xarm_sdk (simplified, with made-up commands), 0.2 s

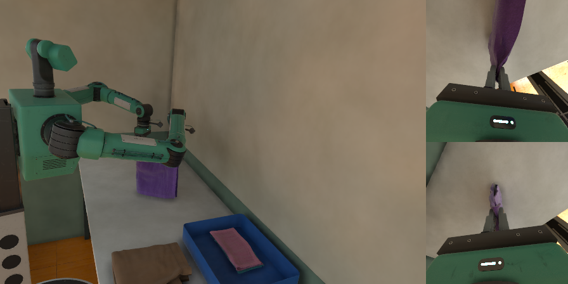R 661 -18 276, -3 -3 -100, -74 -67 4, 8. L 537 119 276, -4 -3 -100, -76 -65 5, 8. Base. Camera -173 -1333 889, 61 73 -32, 79 -61 11
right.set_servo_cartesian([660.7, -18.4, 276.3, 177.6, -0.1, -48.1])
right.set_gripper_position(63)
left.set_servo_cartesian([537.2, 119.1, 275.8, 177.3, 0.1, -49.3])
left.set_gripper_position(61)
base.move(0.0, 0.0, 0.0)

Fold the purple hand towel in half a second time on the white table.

right.set_servo_cartesian([649.1, -28.8, 282.0, 171.8, -0.1, -48.1])
right.set_gripper_position(31)
left.set_servo_cartesian([525.7, 109.7, 281.7, 171.5, 0.1, -49.2])
left.set_gripper_position(42)
base.move(0.1, -0.1, 0.0)
